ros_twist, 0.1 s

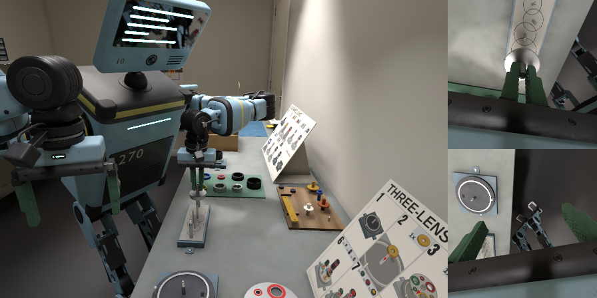R 420 -368 268, 0 0 -100, -60 -80 0, 110. L 331 27 121, 0 0 -100, -84 -55 0, 11. Base. Camera 836 -526 514, -56 76 -34, 81 59 1

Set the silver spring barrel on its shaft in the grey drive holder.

right_twist: {linear: {x: 0.000, y: 0.000, z: 0.000}, angular: {x: 0.00, y: 0.00, z: 0.00}}
right_gripper: {position: 0.110}
left_twist: {linear: {x: -0.013, y: 0.000, z: -0.057}, angular: {x: 0.00, y: 0.00, z: 0.04}}
left_gripper: {position: 0.000}
cmd_vel: {linear: {x: 0.000, y: 0.000}, angular: {z: 0.00}}
